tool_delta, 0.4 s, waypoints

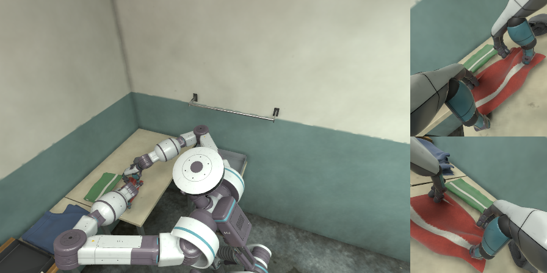R -525 1261 1140, -7 100 3, -97 -7 22, 61, tips 22 19 154, 30 99 155, 6 102 154. L -544 1261 958, -7 100 3, 88 8 -48, 93, tips 21 -1 153, 30 -114 155, 6 -114 155. Base. Camera 2093, 0 59 80, 100 -1 0

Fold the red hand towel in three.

R499506501499500500493t500502499i500496500m500491500 L499494500500500500501t500500500i500500500m500499500 B500500500
